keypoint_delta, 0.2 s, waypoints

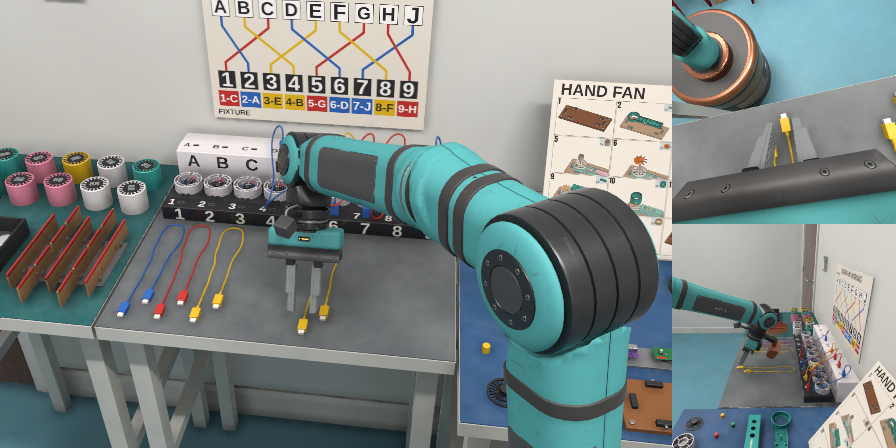R -53 764 828, -6 88 -46, -99 0 13, 24. Base. Camera 1607, 0 59 81, 100 0 0

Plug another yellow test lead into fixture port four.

R501523500499500501499500501 B500500500
